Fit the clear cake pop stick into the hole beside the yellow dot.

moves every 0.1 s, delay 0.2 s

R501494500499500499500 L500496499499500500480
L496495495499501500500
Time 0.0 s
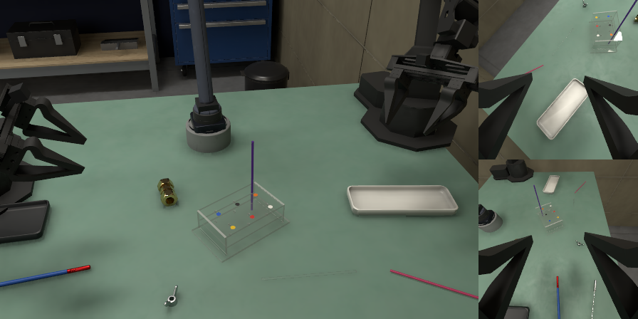C536 R450583366579559520520506402066 L567596400456574449440518578066

L489495491500503500500
L480497483502507500500
L471500475504510499500
L462505468506514498500
L455511462507516496500
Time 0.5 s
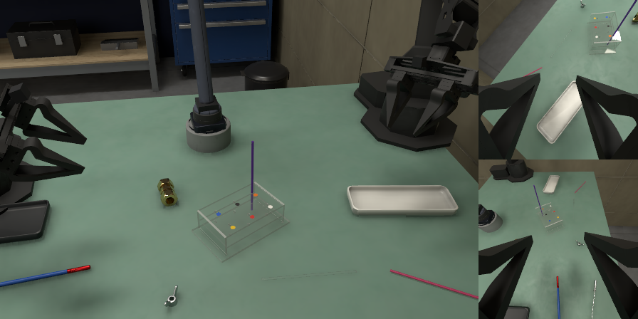C536 R450583366579559520520506402066 L563596397454576454445516582046

L450518458508518496500
L447522456508519495500
L447527456507520495500
L448531457506519496500
L450536458506518496500
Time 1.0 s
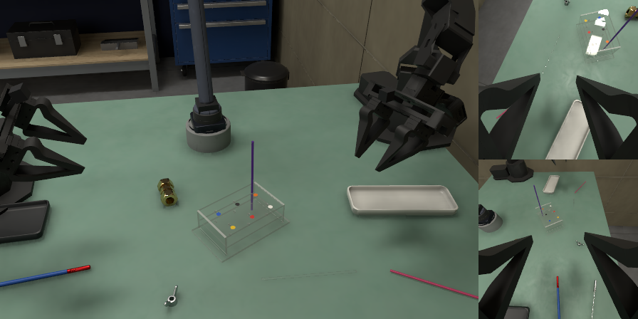C536 R450583366579559520520506402066 L545604382451583474465509593046

L453540460505517497500
L458542464504514498500
L465541468503511498500
L472534474502507499500
L478525480501504501500
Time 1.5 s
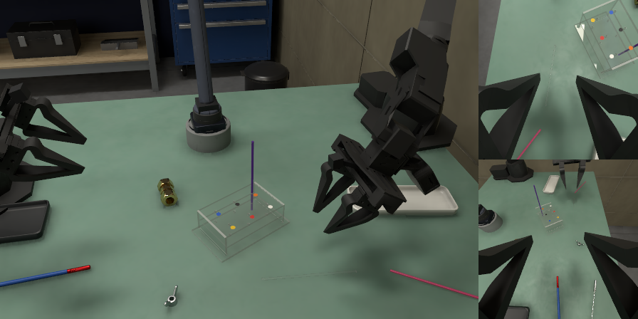C536 R450583366578559520520506402066 L529621367451587491486502599046

L485516486
L489508491
L492501493
L494497494
hold
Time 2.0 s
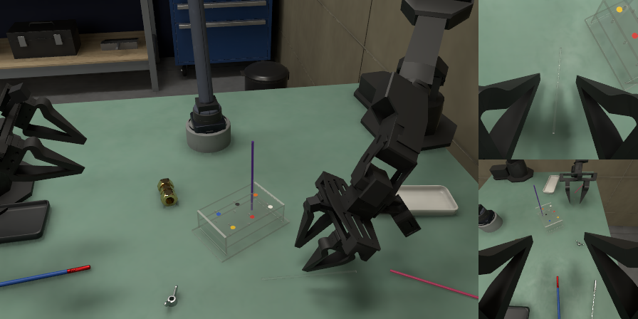C536 R450583366578559520520506402066 L524630363452587495489500599046

hold
hold
L496501496498502500490
L497509496498503499500
L497516498499503499500
L497518499
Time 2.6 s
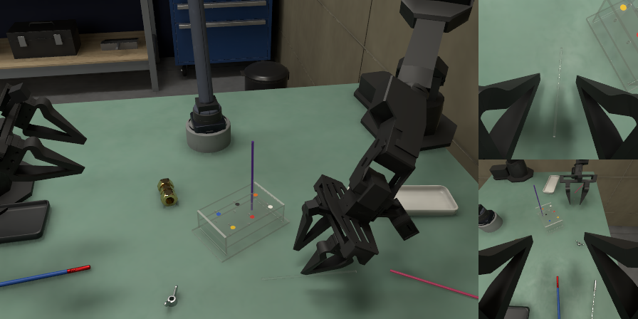C536 R450583366578559520520506402066 L524632363452587496490499600040

L497515499499501500500
L497512499
L498508500
hold
hold
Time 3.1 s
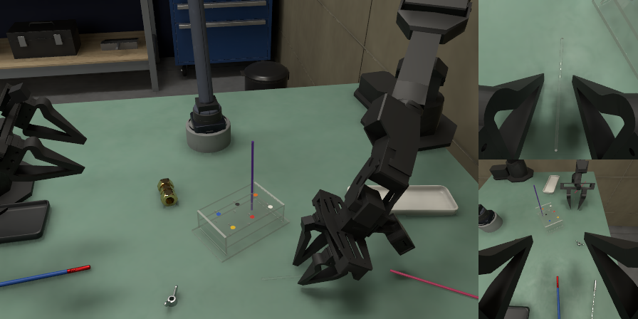C536 R450583366578559520520506402066 L524639362453588497492499600036

L498499500500500501464
L498498500
hold
hold
hold
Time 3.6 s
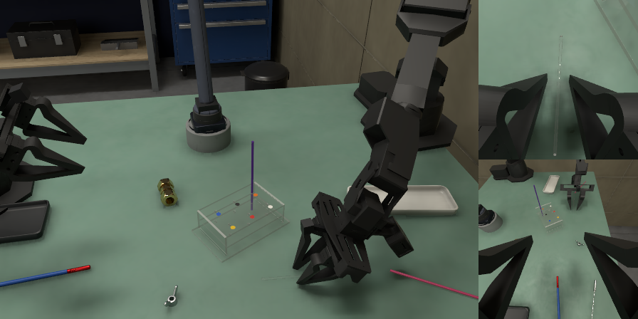C536 R450583366578559520520506402066 L524639363453588498493499600019

hold
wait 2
L498477496496500501500
L497456494494500503500
L497437494491502504500
L497418493487504506500
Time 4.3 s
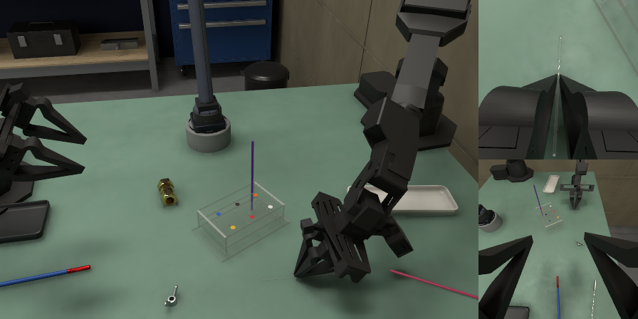C536 R450583366578559520520506402066 L524639363453588498492498600003

L496404493481512508500
L496399493475522509500
L495400495469535510500
L494406497465545510500
L494422498463552510500
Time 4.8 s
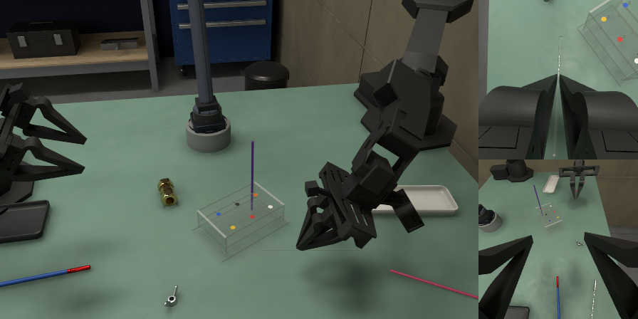C536 R450583366578559520520506402066 L523619363448585493508513599003

L494439499464555509500
L494452499464555510500
L494462500464555511500
L494472500465555512500
L494477501464554513500
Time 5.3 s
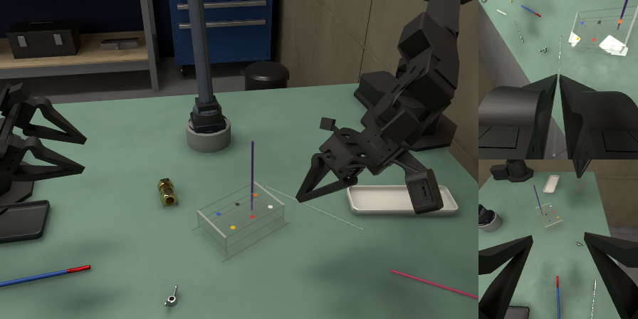C536 R450583366578559520520506402066 L521598363435576500564555554003

L494478501464554515500
L493480501463553517500
L493483501463552519500
L493486502462551521500
L493489502462550524500
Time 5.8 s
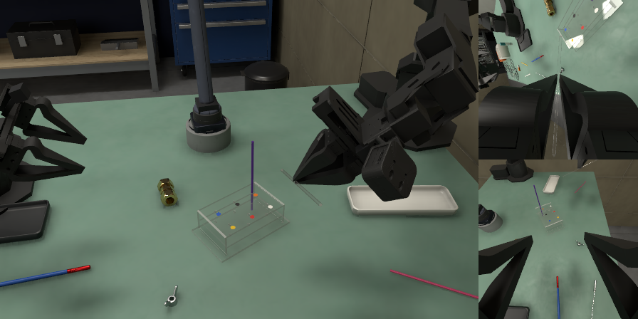C536 R450583366578559520520506402066 L518592364429568517562572468003

L493492503462550526500
L491496505463549528500
L490499507463549529500
L488504508463548531500
L487510509465546531500
